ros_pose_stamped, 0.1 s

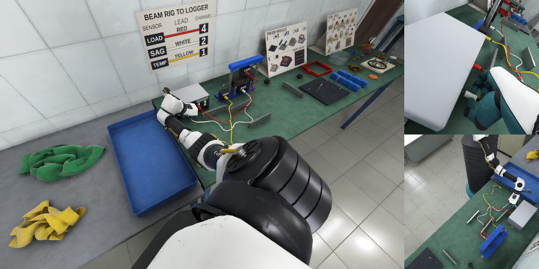R 483 -571 30, 23 -10 -97, -41 -91 0, 1, tips 18 36 106, 19 58 107, 7 45 63, -10 44 55, -22 42 51. Base. Head -55 51. Camera 37 -67 703, 36 -51 -78, -82 -57 0
pose: {position: {x: 0.4834, y: -0.5712, z: 0.0305}, orientation: {x: 0.971, y: -0.206, z: 0.122, w: 0.025}}
gripper: {position: 0.0007}
thumb: {thumb_x: 0.0179, thumb_y: 0.0358, thumb_z: 0.1057}
index: {index_x: 0.0190, index_y: 0.0581, index_z: 0.1071}
middle: {middle_x: 0.0068, middle_y: 0.0449, middle_z: 0.0625}
ring: {ring_x: -0.0100, ring_y: 0.0436, ring_z: 0.0553}
little: {little_x: -0.0223, little_y: 0.0416, little_z: 0.0506}
base: {forward: 0.0000, left: 0.0000, turn_left: 0.000}
head: {pan: -0.959, tilt: 0.891}

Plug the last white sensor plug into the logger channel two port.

pose: {position: {x: 0.4877, y: -0.5729, z: 0.0307}, orientation: {x: 0.971, y: -0.206, z: 0.122, w: 0.025}}
gripper: {position: 0.0000}
thumb: {thumb_x: 0.0187, thumb_y: 0.0413, thumb_z: 0.1033}
index: {index_x: 0.0199, index_y: 0.0520, index_z: 0.1039}
middle: {middle_x: 0.0068, middle_y: 0.0449, middle_z: 0.0624}
ring: {ring_x: -0.0104, ring_y: 0.0429, ring_z: 0.0555}
little: {little_x: -0.0213, little_y: 0.0417, little_z: 0.0512}
base: {forward: 0.0000, left: -0.0001, turn_left: 0.000}
head: {pan: -0.957, tilt: 0.891}
